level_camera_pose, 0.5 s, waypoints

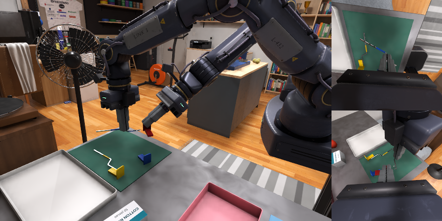R -45 258 515, -73 63 -27, -35 0 94, 1. L -118 284 532, 7 100 -6, 59 0 81, 2. Camera 356, 2 39 92, 100 -4 0
R489564379427563473465500594001 L470571383507600494559500581002

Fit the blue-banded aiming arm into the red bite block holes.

R483564381426563476469500595000 L465570378508600498526500597000
